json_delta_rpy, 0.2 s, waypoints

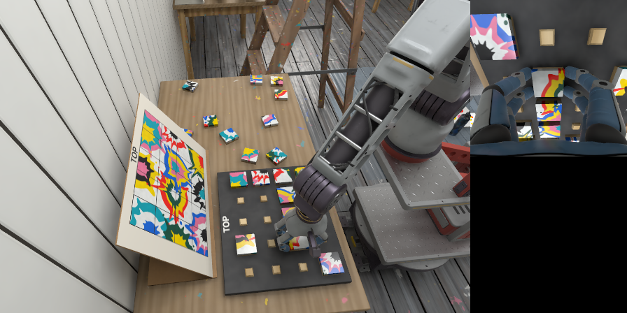R 712 278 31, 0 1 -100, 100 0 0, 49, tips 18 -33 146, 18 32 146, -18 32 146, -18 -33 146. Camera 896 555 746, -5 -62 -78, -100 9 -1

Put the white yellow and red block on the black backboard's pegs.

{"arm": {"position": {"x": -0.5, "y": -0.9, "z": 13.0}, "grip": 0.46, "thumb": {"thumb_x": 0.0, "thumb_y": -5.0, "thumb_z": 0.0}, "index": {"index_x": 0.0, "index_y": 5.0, "index_z": 0.0}, "middle": {"middle_x": 0.0, "middle_y": 6.0, "middle_z": 0.0}, "ring": {"ring_x": 0.0, "ring_y": -6.0, "ring_z": 0.0}}}
